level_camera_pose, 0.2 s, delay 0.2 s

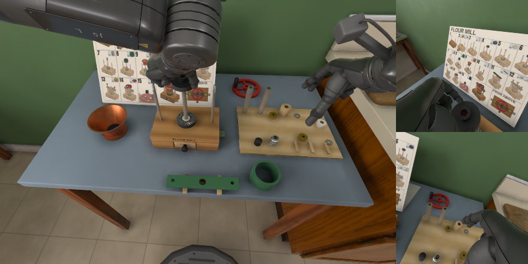R 248 289 310, -25 96 9, 32 0 95, 96, tips 15 -12 123, 24 106 124, 6 107 125, -10 40 66, -22 39 59. L -42 276 378, 23 91 35, 83 0 -56, 35, tips 14 -12 124, 14 -78 125, 7 -45 63, -10 -43 56, -22 -42 51. Base. Head 4 45. Camera 1291, -1 79 61, 100 1 0
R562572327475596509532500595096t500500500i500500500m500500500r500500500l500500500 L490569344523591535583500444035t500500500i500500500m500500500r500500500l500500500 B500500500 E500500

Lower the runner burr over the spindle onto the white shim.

Rr500499499 L490572344523591535583500444019t503477496i503524495l501501501
